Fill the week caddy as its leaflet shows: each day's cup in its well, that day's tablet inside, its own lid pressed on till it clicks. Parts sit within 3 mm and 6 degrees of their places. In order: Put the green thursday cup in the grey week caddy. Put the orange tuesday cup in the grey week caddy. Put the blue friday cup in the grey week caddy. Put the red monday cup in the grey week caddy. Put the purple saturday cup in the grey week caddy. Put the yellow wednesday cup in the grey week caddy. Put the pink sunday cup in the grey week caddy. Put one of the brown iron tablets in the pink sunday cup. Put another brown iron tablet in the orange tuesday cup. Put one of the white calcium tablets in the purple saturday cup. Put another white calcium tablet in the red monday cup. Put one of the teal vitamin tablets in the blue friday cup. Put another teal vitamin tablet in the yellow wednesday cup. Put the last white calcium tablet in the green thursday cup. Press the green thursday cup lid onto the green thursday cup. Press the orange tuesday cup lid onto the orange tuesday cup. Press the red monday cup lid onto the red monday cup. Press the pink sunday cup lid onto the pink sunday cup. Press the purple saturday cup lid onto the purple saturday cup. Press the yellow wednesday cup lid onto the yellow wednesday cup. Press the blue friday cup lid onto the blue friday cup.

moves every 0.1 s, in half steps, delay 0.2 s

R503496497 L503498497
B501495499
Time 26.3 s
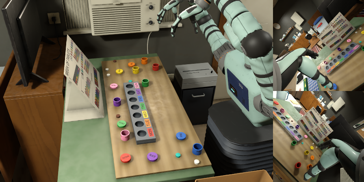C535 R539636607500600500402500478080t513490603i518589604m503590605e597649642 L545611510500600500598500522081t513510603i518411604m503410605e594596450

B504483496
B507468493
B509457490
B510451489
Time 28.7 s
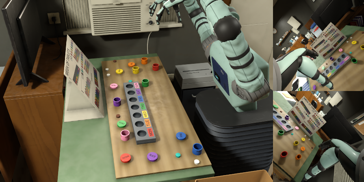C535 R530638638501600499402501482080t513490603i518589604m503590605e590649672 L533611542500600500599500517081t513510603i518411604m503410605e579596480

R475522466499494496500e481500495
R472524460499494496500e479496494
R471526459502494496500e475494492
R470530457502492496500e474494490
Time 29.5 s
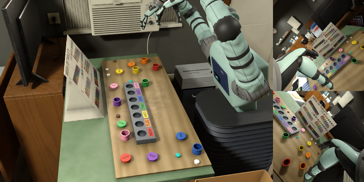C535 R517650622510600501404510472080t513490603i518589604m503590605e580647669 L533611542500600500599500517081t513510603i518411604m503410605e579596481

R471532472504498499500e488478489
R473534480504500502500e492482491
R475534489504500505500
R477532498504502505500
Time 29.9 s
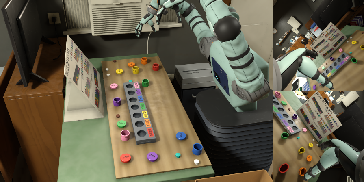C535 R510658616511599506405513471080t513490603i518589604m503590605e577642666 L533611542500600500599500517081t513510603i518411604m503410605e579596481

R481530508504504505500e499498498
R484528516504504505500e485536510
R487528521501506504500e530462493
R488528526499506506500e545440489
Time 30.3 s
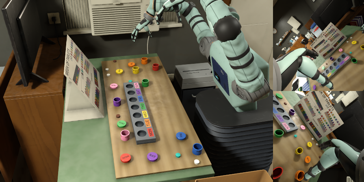C535 R504666617509599509404511473080t513490603i518589604m503590605e577640665 L533611542500600500599500517081t513510603i518411604m503410605e579596481

R497522537498508507500e535480502
R498524533498506507500e521500506
R498524533497506505500e518504506
R499524530495506504500e518506506
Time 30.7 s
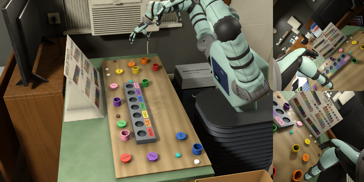C535 R501673622506600508403507477080t513490603i518589604m503590605e582635665 L533611542500600500599500517081t513510603i518411604m503410605e579596480

R502524527495506504500e517508504
R504520523495506504500e515508506
R504516517495504504500e512508505
R506514513495502504500e509508505
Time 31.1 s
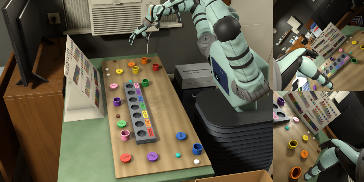C535 R501679629503600504402503481080t513490603i518589604m503590605e588636666 L533611543500600500599500517081t513510603i518411604m503410605e578596481

R506512511497502503500e507510505
R504508507498502501500e503508503
R504504505498502501500
hold
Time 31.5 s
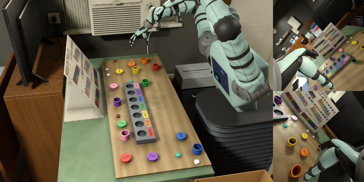C535 R501682632500600500401501483080t513490603i518589604m503590605e591637667 L533611543500600500599500517081t513510603i518411604m503410605e579596481

hold
hold
hold
hold
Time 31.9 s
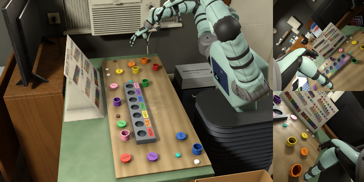C535 R501683633500600500401500484080t513490603i518589604m503590605e592638667 L533611542500600500599500517081t513510603i518411604m503410605e579596481

R503494497
hold
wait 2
R512518498t500505501i500495501m500495500 L495526507500508500500t500495501i500505501m500505500e466520494
R521542501t500510501i500490501m500489500 L487556516500516500500t500490501i500510501m500511500e442540486
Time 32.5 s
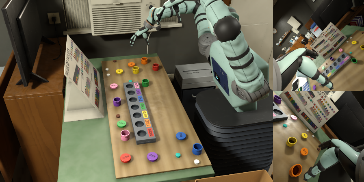C535 R501683632500600500401500483080t513490603i518589604m503590605e592637667 L533611542500600500599500517081t513510603i518411604m503410605e579596481

R525560502t500511501i500488501m500488500 L479578522500522500500t500489501i500512501m500512500
R528566503t500511500i500490500m500488500 L475590526500526500500t500489500i500510500m500511500
R525558502t500509501i500496501m500498500 L475594529500528500500t500492501i500504501m500502500
R518542500t500501500i500500499m500499500 L477596529503528500500t500499500i500500499m500501500
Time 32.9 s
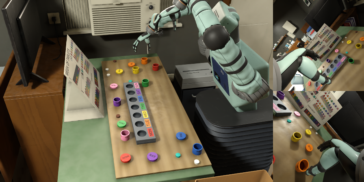C535 R506696633500600500401500483063t513501605i518576606m503577605e596636667 L528628548500600499600500501063t513499605i518424606m503423605e566606477

R510520500t500503500i500499500m500499500 L477596529503528500500t500497500i500501500m500501500e435580497
Rt501515499i500491500m500493500 L476594528500528500500t500485499i500509500m500506500e439586501
Rt500500499i500498500m500498500 L476594528500528500500t500500499i500502500m500502500e447586505
Rt500506500i500495500m500497500 L477596529502526499500t500496500i500505500m500503500e453590506
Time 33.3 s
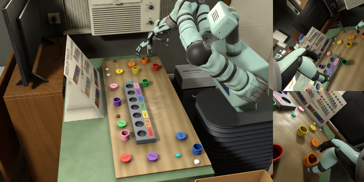C535 R508702633500600500401500484053t513508605i518573606m504574605e596636667 L522650554500600499598500480053t513492605i518427606m503425605e552622477

Rt499493500i500503500m500501500 L477596529503526500500t500507500i500497500m500499500e458596509
Ri500502500 L475596529501528502500i500498500
L476596528501528502500
L476596528501528502500
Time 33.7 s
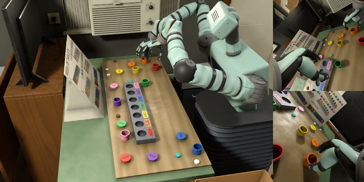C535 R508702633500600500401500483050t513509605i518571606m504572605e596636667 L517669561500600500593500462051t513492605i518429606m503427605e545637478

L476596528500528500500
L478592526500526500500m500501500
L483576520501522502500
L489558512501516502500
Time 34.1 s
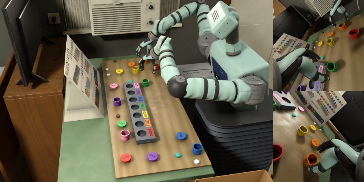C535 R508702633500600500401500484054t512506605i518573606m504573605e596636667 L510693568500600499581499441055t513495605i518427606m503426605e540661481

R503496497 L495530504501508502500
L500506500
hold
hold
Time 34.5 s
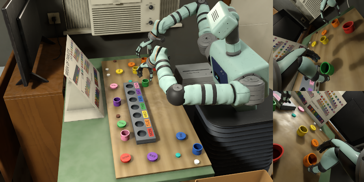C535 R508702633500600500401500483054t512506605i518573606m504573605e596636667 L508702570500600500576500435055t513495605i518427606m503427605e540668482

hold
hold
L503494497
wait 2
L503496497
hold
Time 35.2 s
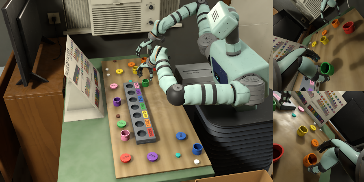C535 R508702633500600500401500483054t512506605i518573606m504573605e596636667 L509701570500600500576500435055t513495605i518427606m503427605e540668482

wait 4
L503518500t500496500i500504500m500505500
L504538502t500490500i500509500m500511500
L503530500t500489500i500511500m500512500
L502514499t500489500i500510500m500505500
Lt500497500m500505500
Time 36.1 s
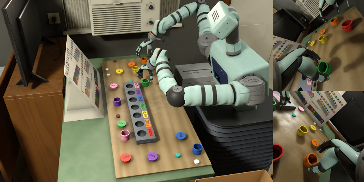C535 R508702633500600500401500483054t512506605i518573606m504573605e596636667 L509706570500600500576500435047t513491605i518431606m503432605e540671482

Li500503499m500502499
Lt501491498i500507498m500505499
Lt501482496i499511497m500506498
Lt501479495i499511497m500506498
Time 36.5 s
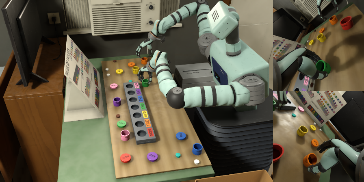C535 R508702633500600500401500483054t512506605i518573606m504573605e596636667 L509708570500600500576500435035t513486605i518439605m503439605e541672482

L503492497t501479495i499513497m500508498
L503472497i500514497
L501450494500498500500
L495442473500492500500
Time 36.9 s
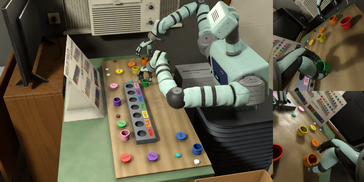C535 R508702633500600500401500483054t512506605i518573606m504573605e596636667 L509707570500600500576500435032t513484604i517440605m503439605e540671482

L491446445500486500500
L483466420500482500500t501482496i499511497m501507498
L478486404500480500500t501483496
L477494397499478498500i499510497m501506498
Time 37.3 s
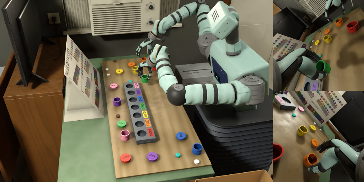C535 R508702633500600500401500483054t512506605i518573606m504573605e596636667 L507697564500600500580500440031t513484604i518441605m503440605e540665477

L477496397499478498500t501484497i499510498
L477498397500478500500
L477498397500478500500t502482496
L477498400499480498500e526508437
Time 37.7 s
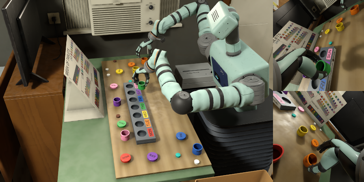C535 R508702633500600500401500483054t512506605i518573606m504573605e596636667 L502695543500600500588500453032t513484605i518441605m503440605e543664460

L479500403499480498500t501484496
L483506420497482500500
L488510442498488501500
L496510470500494500500
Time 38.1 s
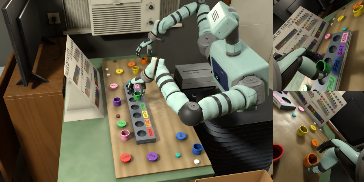C535 R508702633500600500401500483054t512506605i518573606m504573605e596636667 L497696521500600501595500468032t513484604i518440606m504440605e549665445

L501508492t501483496
L502506499
L502502499
L502500499
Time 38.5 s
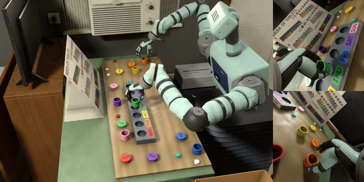C535 R508702633500600500401500484054t512506605i518573606m504573605e596636667 L495699513500600500596500473032t513484604i518440606m504440605e552666441

L502500499
hold
hold
hold
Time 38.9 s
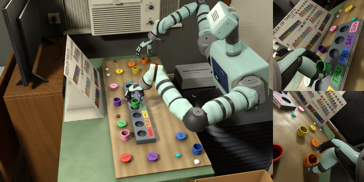C535 R508702633500600500401500483054t512506605i518573606m504573605e596636667 L495699513500600500596500473032t513484604i518440606m504440605e552667441

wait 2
L501502502
L500508503
L500512500
L502514499
L503516500
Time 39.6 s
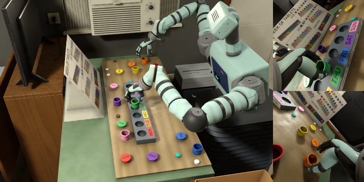C535 R508702633500600500401500483054t512506605i518573606m504573605e596636667 L494701514500600500596500473032t513484604i518440606m504440605e552667442

L503516500
L502510499
hold
hold
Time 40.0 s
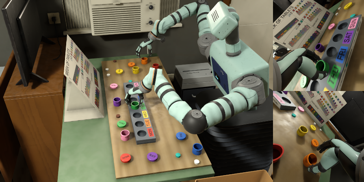C535 R508702633500600500401500483054t512506605i518573606m504573605e596636667 L494705514500600500596500473032t513484604i518440606m504440605e552670442

R500518500t500505500i500496500m500494500 L502498499500498500500t501491499i499505499m500503499
R500536500t500511500i500490500m500489500 Lt500501500i500501500m500501500
R502530499t500512500i500489500m500488500 Li500499500m500499500
R502512499t500510500i500493500m500495500 Lt500501500i500498500m500498500
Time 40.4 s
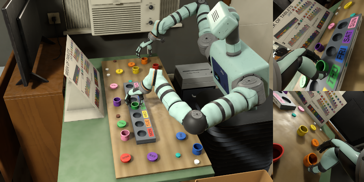C535 R508704633500600500401500483053t512506605i518572606m504572605e595636667 L494705514500600500597500474032t513485604i518440606m503440605e552670442

Rt500503500i500494500m500496500 Lt500501500i500497500m500497500
Rt500503499i500496499m500498499 L503494497t500502500i500497500m500497500
R502498499t501510498i500491498m500495499 L503484497t500507500i500490500m500492500
Rt502519495i499488497m500494498 L505470496t500508500i500490500m500490500
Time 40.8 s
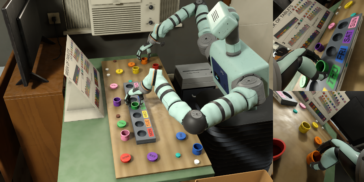C535 R508708633500600500401500483034t512515605i518562606m504562606e594637667 L494705514500600500597500474037t513487604i518438606m503437605e552670442

Rt502520495i499488497m500494498 L520460481500502500500t500506500
R504492499t502521495i499487497m500492498 L541458461500506500500
R503466495501498502500i500486497e505506503 L558470442500510500500
R503440487 L571486426500512500500
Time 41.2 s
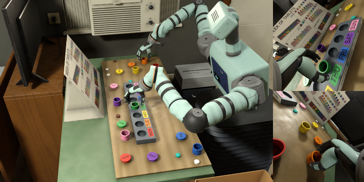C535 R508708633500600500401500483031t513517604i517561605m503561605e594636667 L497699511500600500596500473054t513494604i518428606m503428605e555666437

R500428466500496500500 L576494419500512500500
R499432439500494500500 L576498419499510498500
R495454416500494500500t501518496i499488497m501493498 L574498420500510497500
R495482400500496500500i499489497m501494498 L575498422500512497500
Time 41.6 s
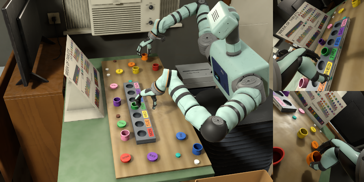C535 R508698630500600500402500482031t513516604i518560605m503560605e596637667 L510696497499600500594501466055t513495604i518427606m503427605e567664424

R494494396500496500500t501517496 L575498422499512498500
R497496396500496500500t501516496 L575498422499512498500
R497496396498494501500i499490498 L577498421500512497500
R497498396498494501500t501518496 L577498421500512497500
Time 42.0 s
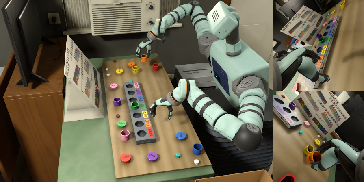C535 R507692609500600501402500478031t513516604i518560605m504561605e582640667 L526696480499600500591501458055t513495604i518427606m503427605e592659410

R497498396500494500500t501520495i499488497 L574498420500512497500
R497498396m500493498e394526445 L571498420500512497500
R495498397498496501500e400516432 L573500422499510498500e602430554
R495498397498494501500 L574506426500510500500
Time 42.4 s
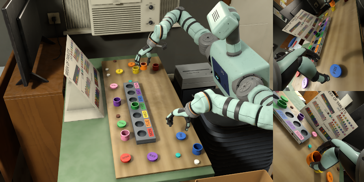C535 R506692586500600501403500474032t513516604i518560605m504561605e559647661 L543697463500600500586500450055t513495604i518427606m503427605e623639411

R497498396500494500500 L558520444500508500500
R496494394498494501500 L537526464500506500500
R495498397498496501500 L519518482
R497498399498496501500
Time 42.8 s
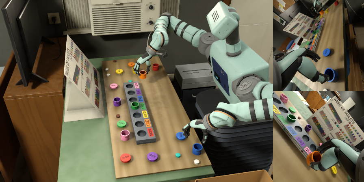C535 R505692563500600501404500471031t512516604i518560605m504561605e538650644 L557699448499600500583501444055t513495604i518427606m503427605e642629421

R497498399498494501500 L503498500
R497496399498494501500
R497496399498494501500
R495498400
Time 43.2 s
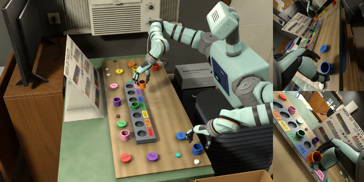C535 R503692536500600501406500467031t512516604i518560605m504561605e524650616 L559702446500600500582500442055t513495604i518427606m503427605e644629421

R494498399498496501500
R494498399497494500500
R495498400497494500500 L503496503
R495498400497494503500
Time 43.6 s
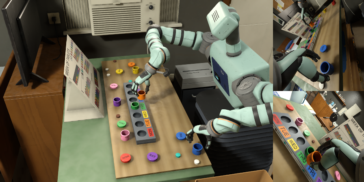C535 R502692513500600501407501463031t512516604i518560605m504561605e521651594 L559702446500600500582500442055t513495604i518427606m503427605e644629422

R495500400497494503500
R495506406
R495520431497496503500
R498530460
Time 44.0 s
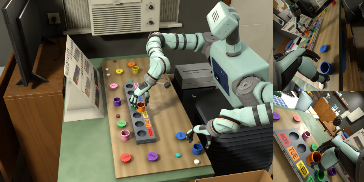C535 R501693493501600501408501460031t512516604i518560605m504561605e524653577 L559702446500600500582500442055t513495604i518427606m503427605e644629422

R499524486
R497512500
R498504504
R500502503
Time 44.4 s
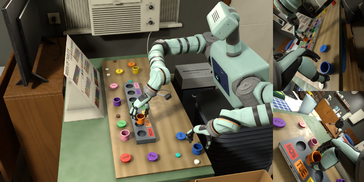C535 R501698482500600501409500458031t512516604i518560605m504561605e527657567 L559702446500600500582500442055t513495604i518427606m503427605e644629422

hold
R503500503
hold
hold
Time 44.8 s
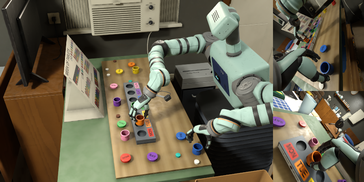C535 R500700482500600500409500458031t512516604i518560605m504561605e527658567 L559702446500600500582500442055t513495604i518427606m503427605e644629422

hold
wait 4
R501496507 L501496504
hold
hold
